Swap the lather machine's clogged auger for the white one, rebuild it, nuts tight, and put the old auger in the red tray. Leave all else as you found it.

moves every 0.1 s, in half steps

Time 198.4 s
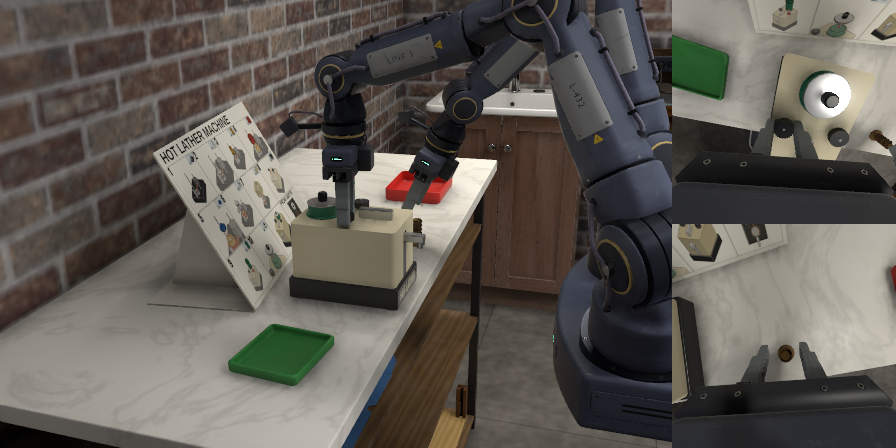C520 R533618604462591518543500590042e608508581 L501602540500600500532500595026e568519506

L500500496500622500500
L500500496498622501500e478492471
L500500496498620501500
L501500497500622500500
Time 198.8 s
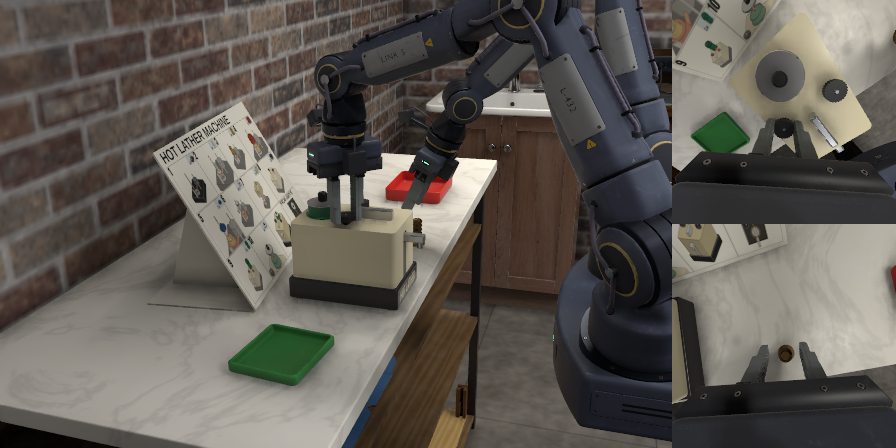C520 R533618604462591518543500590042e608508581 L501602540500600500594500533026e563517499

L501500497500620500500
L501500497498618501500e479500477
L500500496500622500500
L501500497500622500500
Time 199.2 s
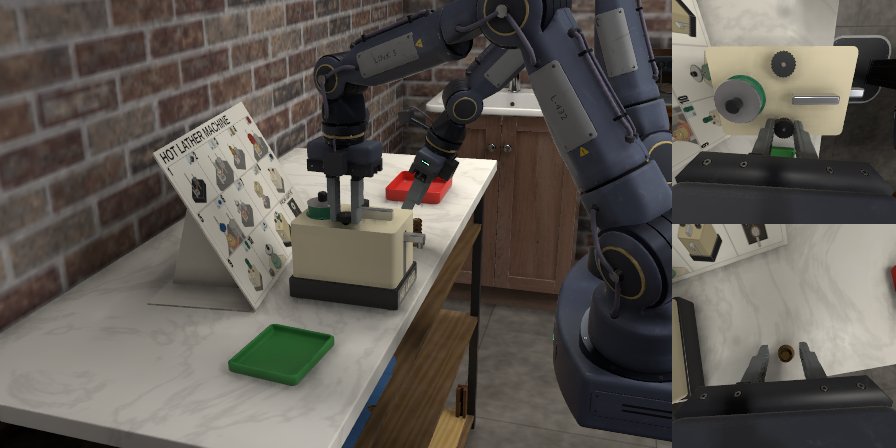C520 R533618604462591518543500590042e608508581 L501602540500600500585500447026e557517493

L501500497500622500500
L501500497500620500500e480504479
L501500497501622502500
L501500497500620500500
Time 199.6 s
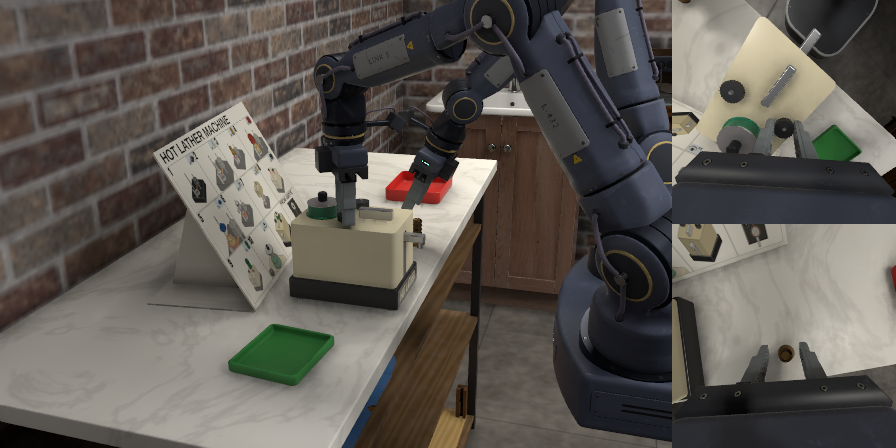C520 R533618604462591518543500590042e608508581 L501602540500600500512500401026e553517487

L501500497500614500510
L501500497500570500509
L499500498500524500500
L499500498500504500500
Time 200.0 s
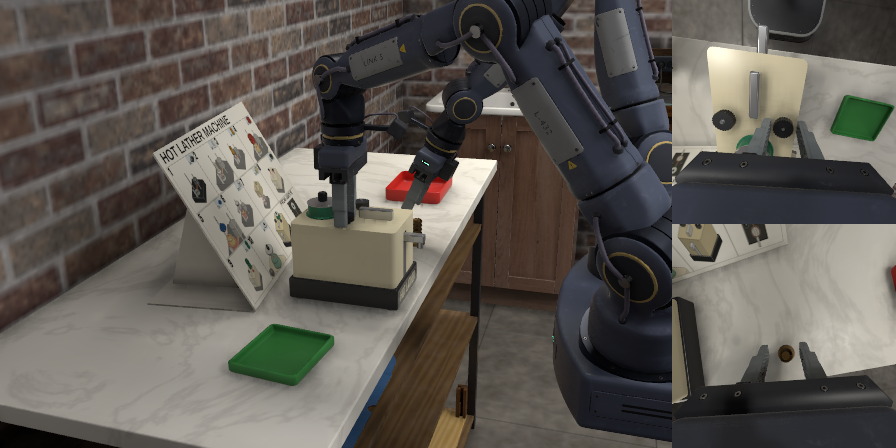C520 R533618604462591518543500590042e608508581 L501603540500600500469500405036e549519484

L502498499501492502500
L504498498501450502500
R502498499 L504498498500404500500e521494523
L502498499500382500500
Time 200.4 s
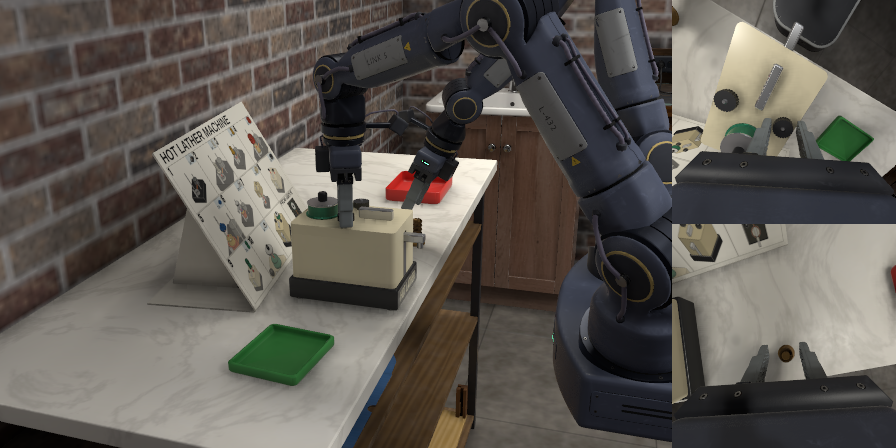C520 R533618604462591518543500590042e608508581 L501603540500600500516500401035e552518486

L502498499500382500500
L502498499500380500500
L502498499500378500500e526498532
L502498499500376500500
